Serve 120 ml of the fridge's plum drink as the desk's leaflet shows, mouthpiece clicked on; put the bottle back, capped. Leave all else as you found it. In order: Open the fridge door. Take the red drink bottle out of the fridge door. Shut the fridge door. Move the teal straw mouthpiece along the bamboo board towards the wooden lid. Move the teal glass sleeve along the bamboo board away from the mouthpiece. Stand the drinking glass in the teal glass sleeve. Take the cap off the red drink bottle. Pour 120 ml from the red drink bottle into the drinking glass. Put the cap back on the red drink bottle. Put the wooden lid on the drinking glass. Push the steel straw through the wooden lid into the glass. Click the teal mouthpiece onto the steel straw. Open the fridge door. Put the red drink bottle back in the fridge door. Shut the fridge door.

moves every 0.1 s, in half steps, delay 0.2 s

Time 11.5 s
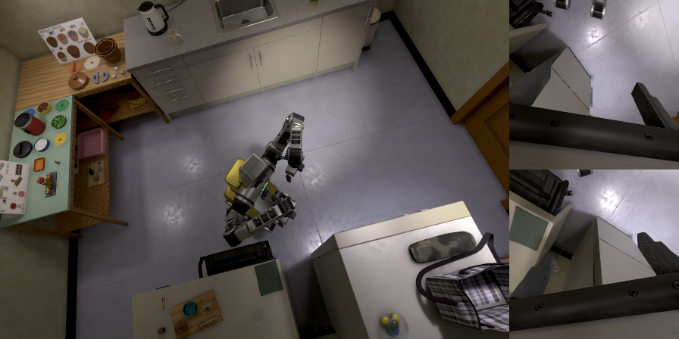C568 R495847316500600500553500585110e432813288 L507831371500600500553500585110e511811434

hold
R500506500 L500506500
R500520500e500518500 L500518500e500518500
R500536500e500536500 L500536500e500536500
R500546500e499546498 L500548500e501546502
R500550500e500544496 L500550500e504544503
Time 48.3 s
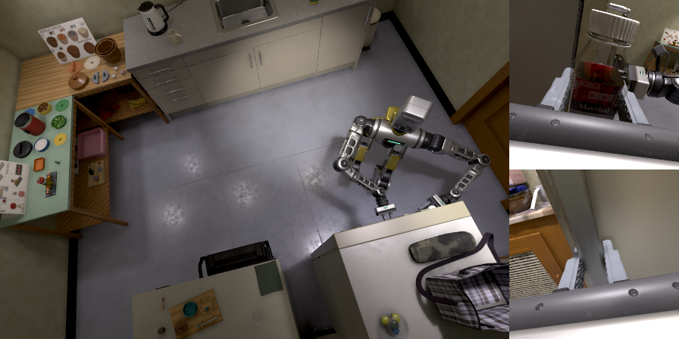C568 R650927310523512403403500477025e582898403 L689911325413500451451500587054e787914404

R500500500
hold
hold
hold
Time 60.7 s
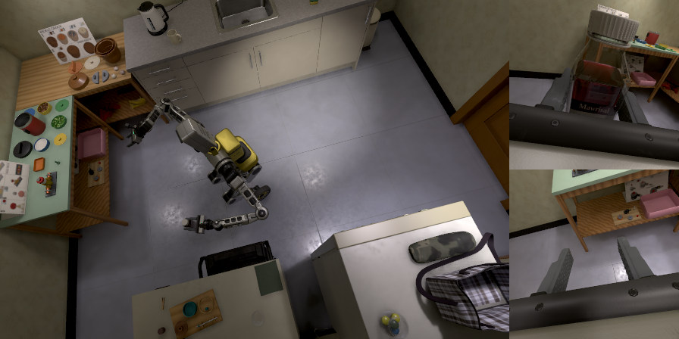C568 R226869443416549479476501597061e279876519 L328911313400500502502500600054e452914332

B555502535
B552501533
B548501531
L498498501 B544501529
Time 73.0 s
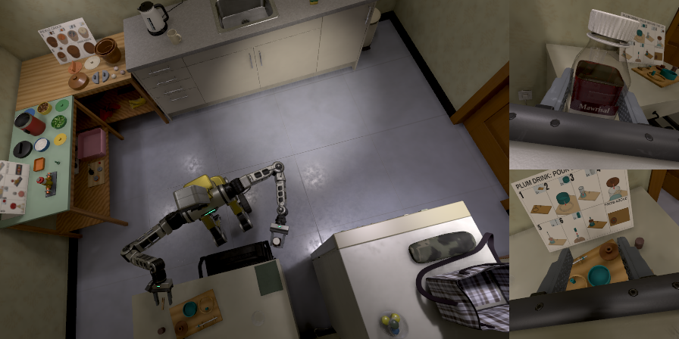C568 R329869207505549413400501494058e265876273 L475911282479500402402500521054e481914407

R537566494511484503500
R546584489515482503500
R552594487518480504500
R553594488519478506500
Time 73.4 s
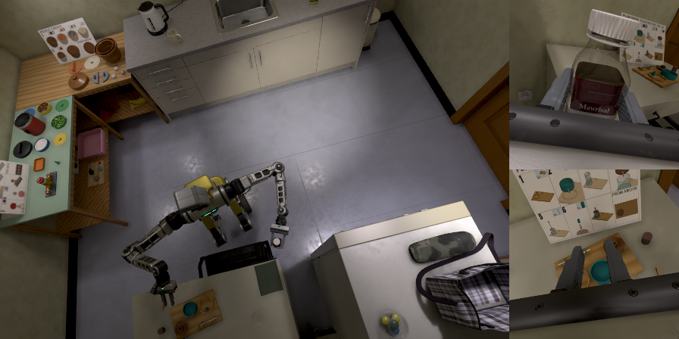C568 R334877205510554416401499487029e266877271 L476911281479500402402500521054e481914407

R554594490519478506500
R554594490518478504500e521500480
R554596490518478504500
R551592489518478504500
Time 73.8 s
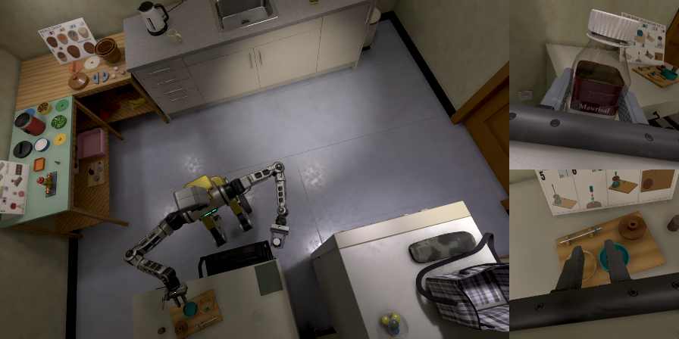C568 R347900203521567429405498470029e270879266 L476911281479500402402500521054e481914407

R549588490516480505500
R541572492513482504500
R529552496511488503500
R514528497505492502500
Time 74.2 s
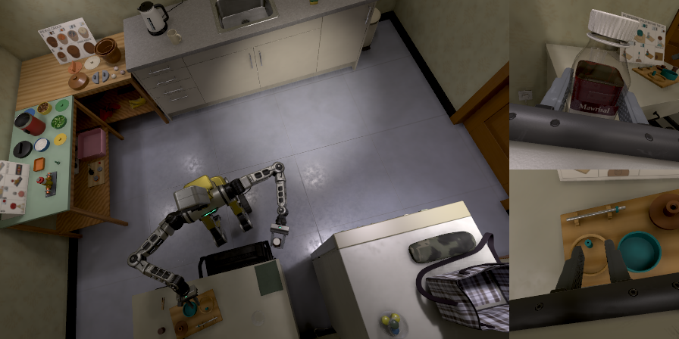C568 R357918201527575440410499457029e276880262 L476911281479500402402500521054e481914407

R506510499
hold
hold
R502510495
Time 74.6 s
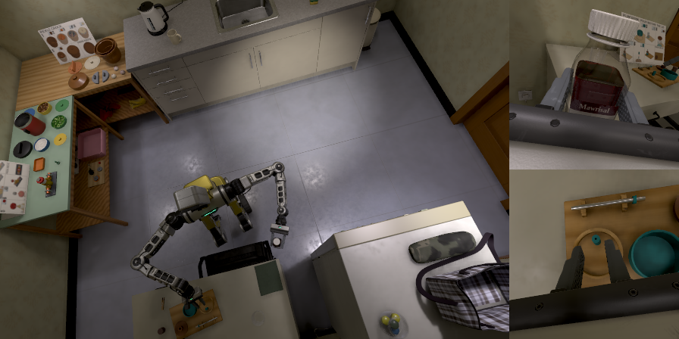C568 R361926200530579446413500451029e279881259 L476911281479500402402500521054e481914407

R505522488
R511540478
R517548471500502500500
R515550472e526504484
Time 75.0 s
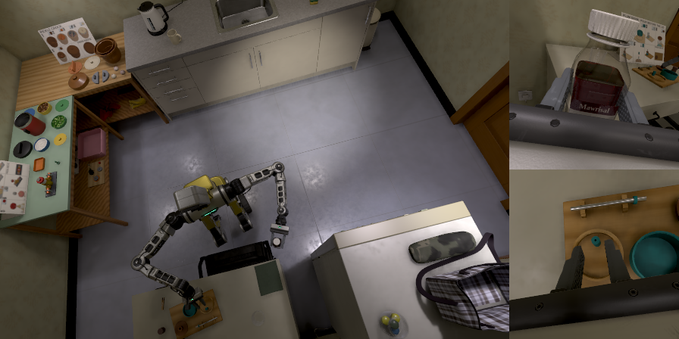C568 R362928199530579446413500451029e280882259 L476911281479500402402500521054e481914407

R513544477e522508486
R510528484499500498500e513510491
R504516491e507502496
R500506496e502502499
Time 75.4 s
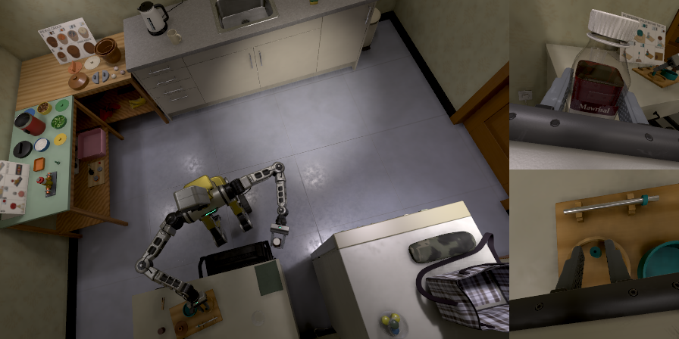C568 R365938193529579446412500452029e285884255 L476911281479500402402500521054e481914407

Re500502500
R500500500
R500500500500500500471
hold
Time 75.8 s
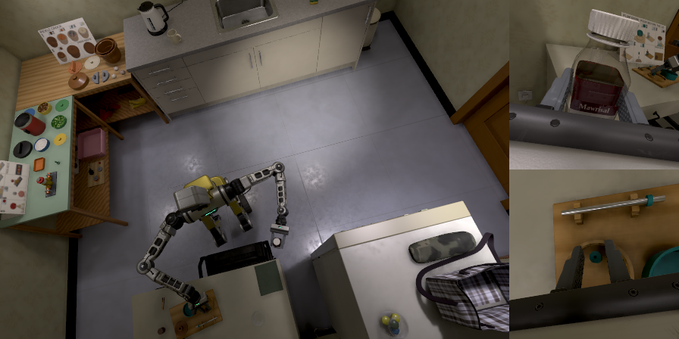C568 R366940192530579446412500452029e286884255 L476911281479500402402500521054e481914407

hold
hold
R500498500
R500488500
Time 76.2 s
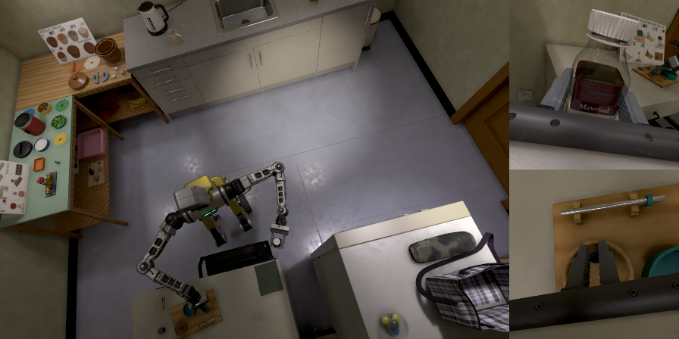C568 R366940191530579446412500452013e286884254 L476911281479500402402500521054e481914407

R496476500
R485458501500502500500
R473444500
R451446501500504500500
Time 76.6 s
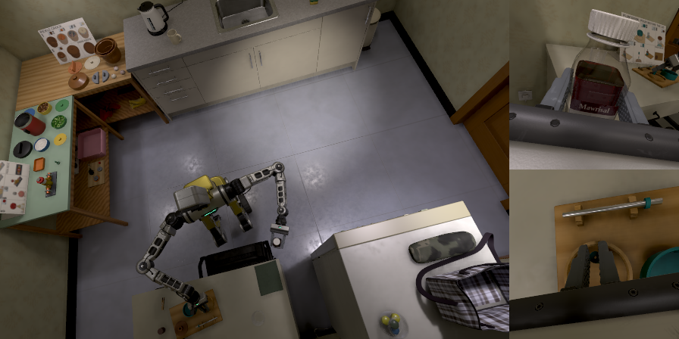C568 R365937192530579446412500452013e285883255 L476911281479500402402500521054e481914407

R430458500500504500500
R414472500500506500500
R405484500500506500500
R401492500500506500500
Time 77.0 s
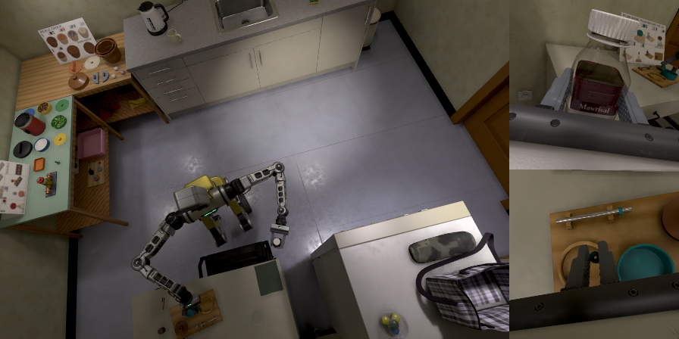C568 R355927192529578445411500454013e278882260 L476911281479500402402500521054e481914407

R402496499500506500500
R410506500501506502500
R419520500
R432534499500504500500
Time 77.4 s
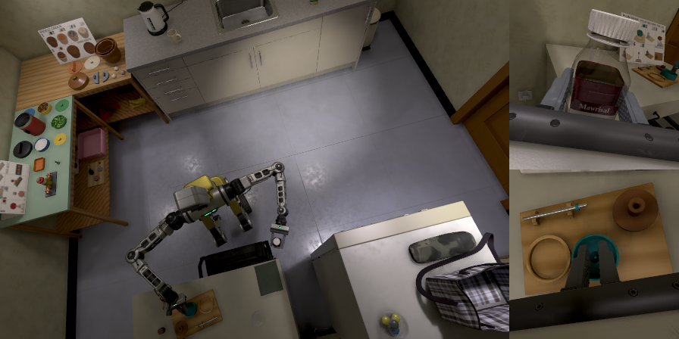C568 R334925191526578444409500458013e266886270 L476911281479500402402500521054e481914407

R444544500
R462540500500502500500
R475528500
R488514499
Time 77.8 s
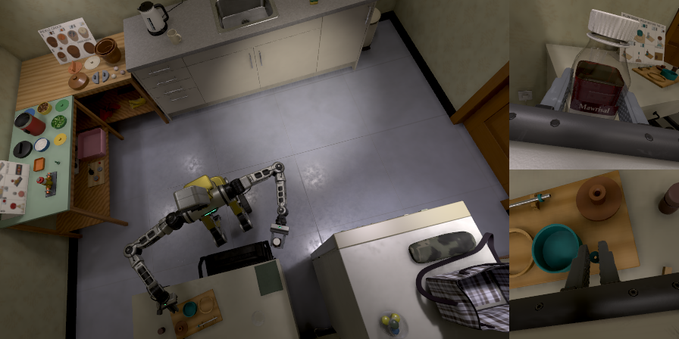C568 R319931191525579443408500461013e259890277 L476911281479500402402500521054e481914407

R496504500
hold
hold
R500504500
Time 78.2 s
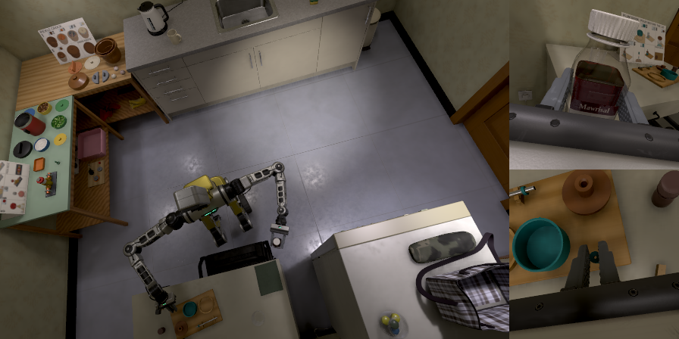C568 R316935191524579443408500461013e258891279 L476911281479500402402500521054e481914407

R502510499
R502516499
R502518499
R502518499
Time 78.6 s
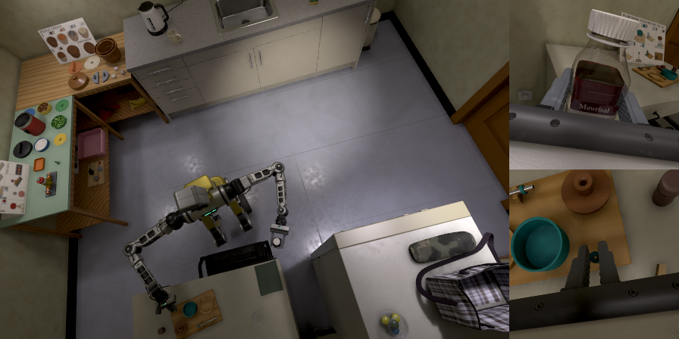C568 R316936191524579443408500461013e258891279 L476911281479500402402500521054e481914407

R500514500
R500510500
hold
R500502500
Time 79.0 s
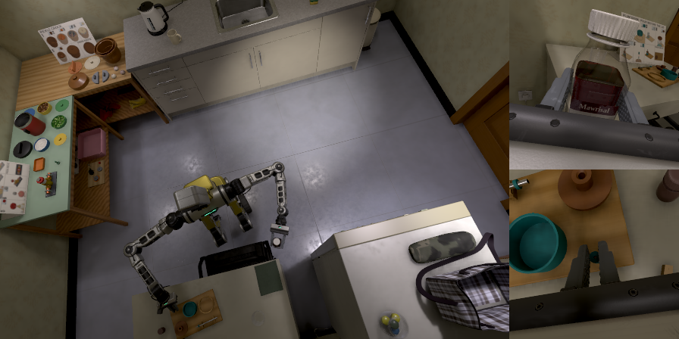C568 R316940191524579443408500461013e258891279 L476911281479500402402500521054e481914407

hold
hold
R500500500500500500524
hold
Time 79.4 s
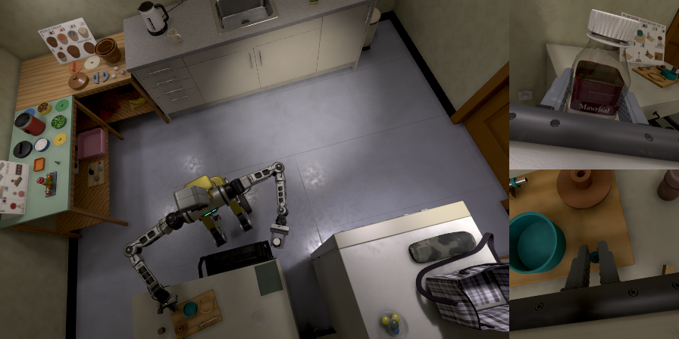C568 R316940191524579443408500461013e258891278 L476911281479500402402500521054e481914407

hold
hold
R498494505
R496484509
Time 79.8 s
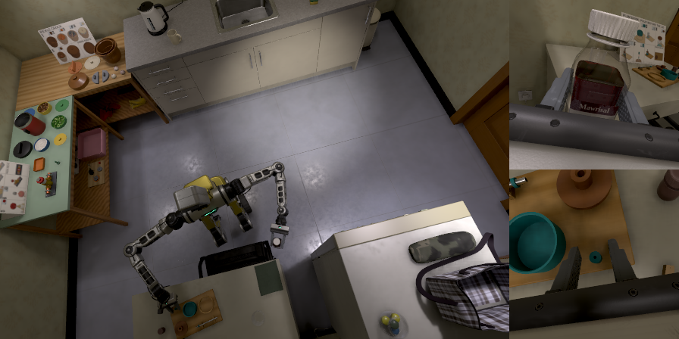C568 R316940191524579443408500461037e258891278 L476911281479500402402500521054e481914407

R497470515500504500500
R498458522500506500500
R510456524498516501540
R529464521496530500540
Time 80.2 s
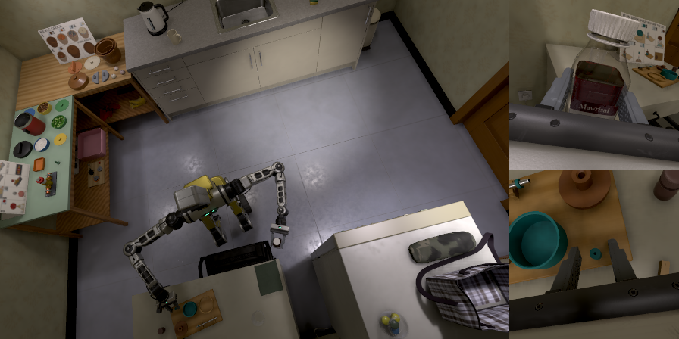C568 R316937193524579443407500462037e257891280 L476911281479500402402500521054e481914407

R547472516494542501540
R557478513493550499530e546472442
R562484515493554499500e562460429
R562484515491556500500e579460423
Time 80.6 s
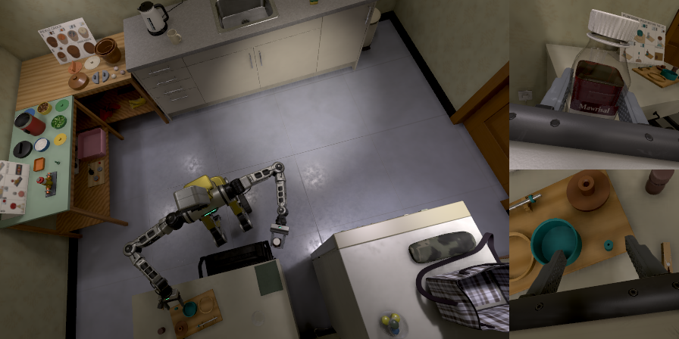C568 R323928198508577436401499486104e262888274 L476911281479500402402500521054e481914407

R562486515491556500500
R559488514493554499500
R549488513496544500500
R535492511496530500500
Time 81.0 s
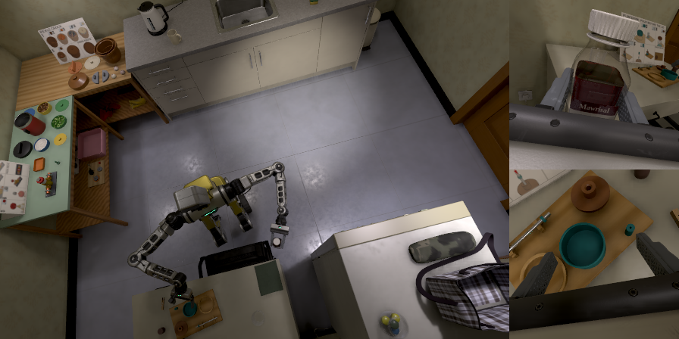C568 R335925200484573433402499522107e275882262 L476911281479500402402500521054e481914407

R520496508497518499500
R508500503500508500500
hold
hold
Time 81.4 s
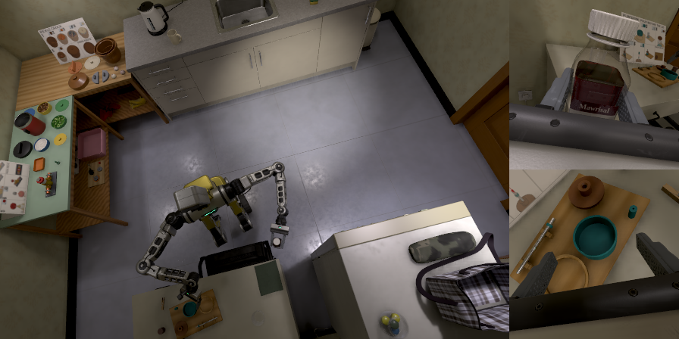C568 R343924203468571437411500546107e291879253 L476911281479500402402500521054e481914407

R498500501
R496504497
R495510491
R491524482
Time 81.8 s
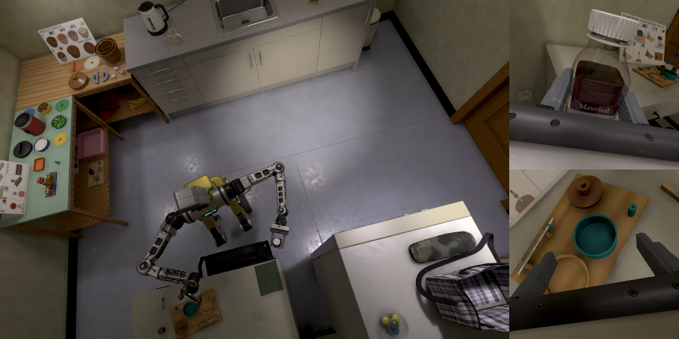C568 R343924203467571437411500546107e291879253 L476911281479500402402500521054e481914407

R485538472500498500500
R482544466
R482546466
R484542470
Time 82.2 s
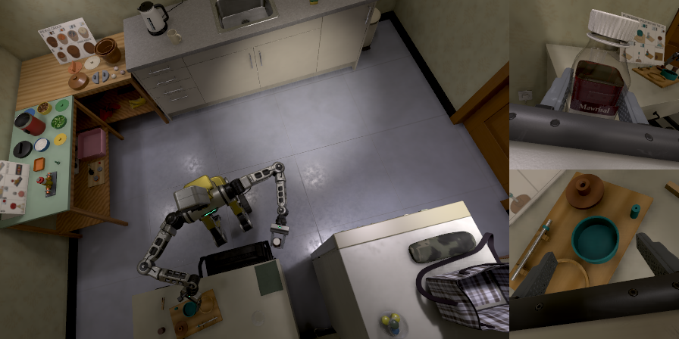C568 R341930198468571437411500546107e290882253 L476911281479500402402500521054e481914407

R485534476
R491524482
R494516489
R497508495
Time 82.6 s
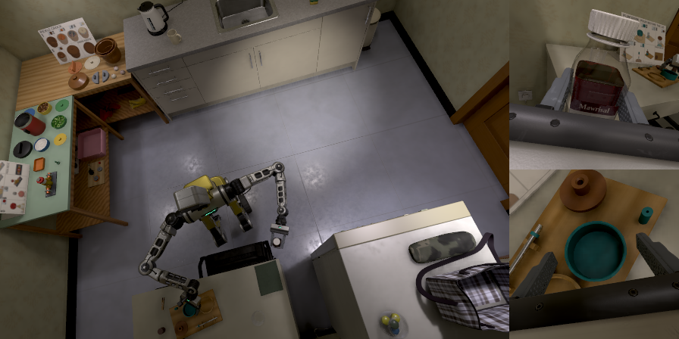C568 R337938192468571437411500546107e289885253 L476911281479500402402500521054e481914407

hold
hold
R500500500500500500460
R500500500500500500460
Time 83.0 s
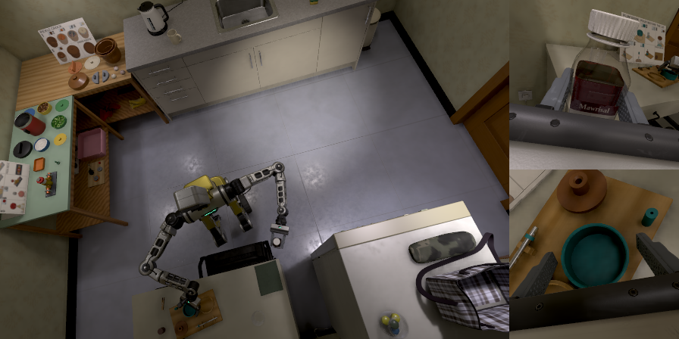C568 R337940191468571437411500545107e289886253 L476911281479500402402500521054e481914407

R500500500500500500460
R500500500500500500460
R500498500500500500490
R501492502500500500490
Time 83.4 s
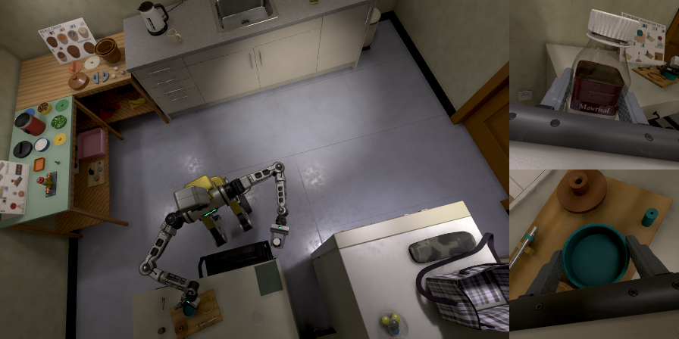C568 R337940191468571437411500545082e289886253 L476911281479500402402500521054e481914407

R506484503500500500490
R519478515
R534478527e517486493
R549482538e530486489
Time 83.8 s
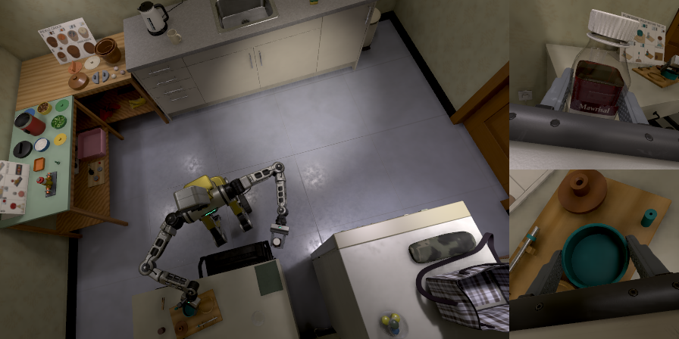C568 R338938192468571437411500545082e290885253 L476911281479500402402500521054e481914407

R555490541e538488487
R544494533
R530496523
R514498511
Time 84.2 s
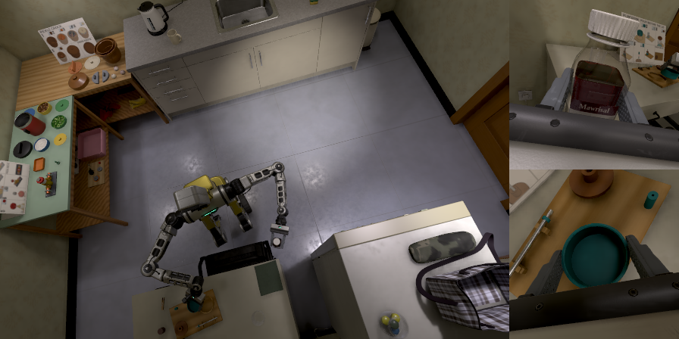C568 R348935200468571437411500545082e297882250 L476911281479500402402500521054e481914407

hold
hold
R507502496
R517502493
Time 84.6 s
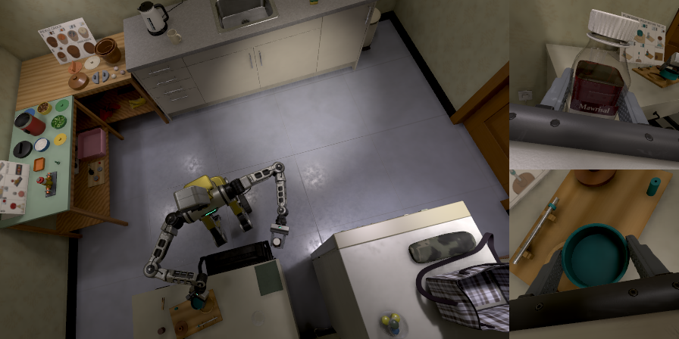C568 R351934202468571437411500545082e299882250 L476911281479500402402500521054e481914407

R532502488
R541504483
R539512484
R530518489
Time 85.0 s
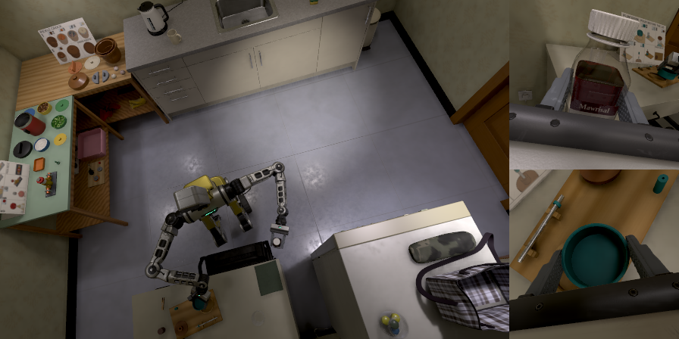C568 R354935200468571437411500546082e303882249 L476911281479500402402500521054e481914407

R517518493
R507518496
R502514499
R500508500
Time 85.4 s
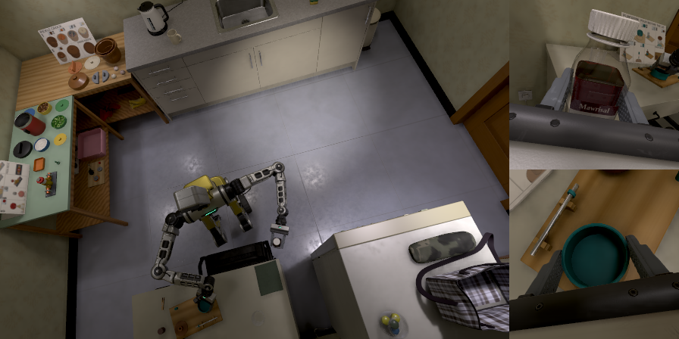C568 R361938197468571437411500546082e310884247 L476911281479500402402500521054e481914407

hold
hold
R500502500500500500523
hold
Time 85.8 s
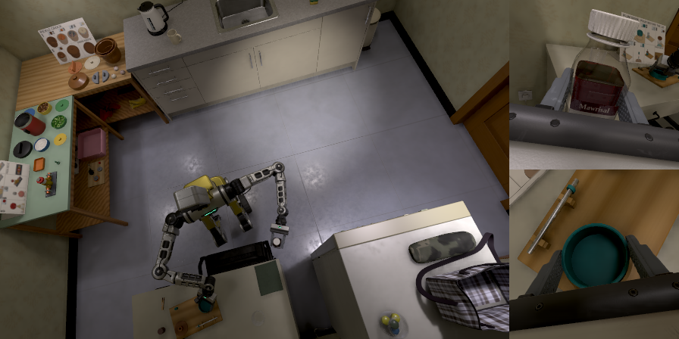C568 R361940197468571437411500545082e310885247 L476911281479500402402500521054e481914407

hold
hold
R502494504
R505482509
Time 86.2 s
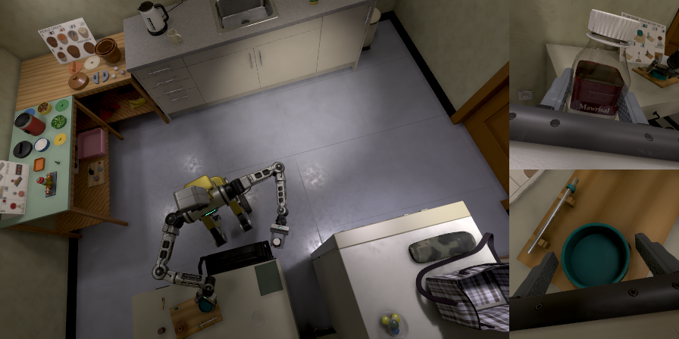C568 R361940197468571437411500545105e310885247 L476911281479500402402500521054e481914407

R513466516500496500500
R526452520497492499500
R548450518493482499505
R574462509488470499500e530476500
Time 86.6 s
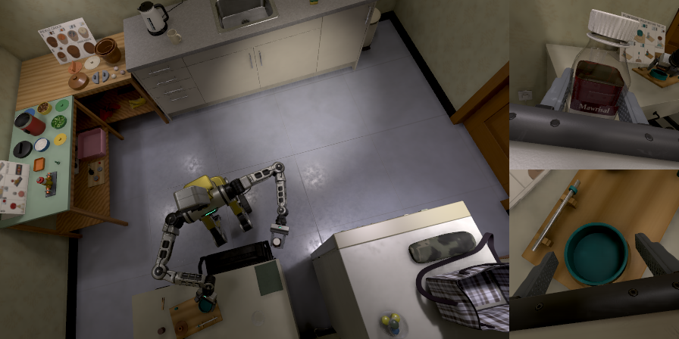C568 R363936199469571437410500544105e310883247 L476911281479500402402500521054e481914407

R599474500483458498500
R613482493478448498500
R620488492477444499500
R622490491477444499500
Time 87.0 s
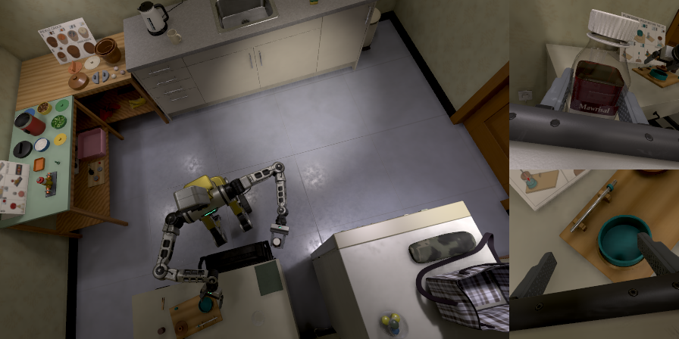C568 R381927201488563424402505519110e318879247 L476911281479500402402500521054e481914407

R622490493478444498500
R622490495478442498500e534506500
R618490497478444498500e532506501
R614488499478446498500e532512501
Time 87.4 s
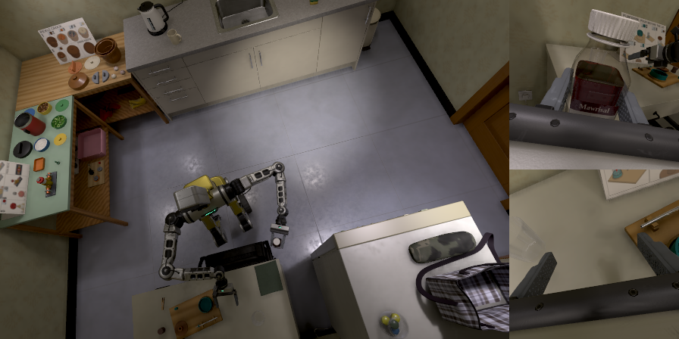C568 R407925200522550416403505477110e326881247 L476911281479500402402500521054e481914407

R597492499480454497500e528514501
R567494499486468498500
R537498501493482499500
R514498502497492499500
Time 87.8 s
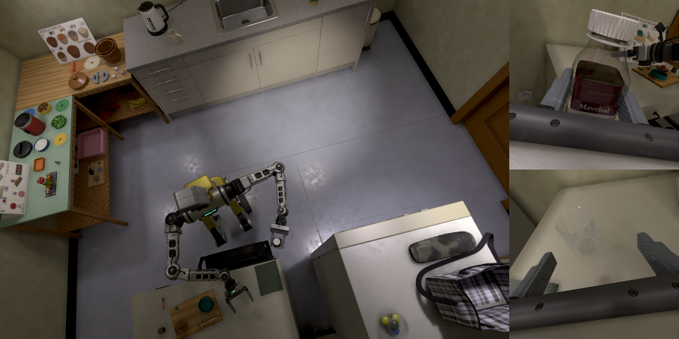C568 R428923200550539422416501446110e331882248 L476911281479500402402500521054e481914407

R502500499
hold
R499500498
R503502494
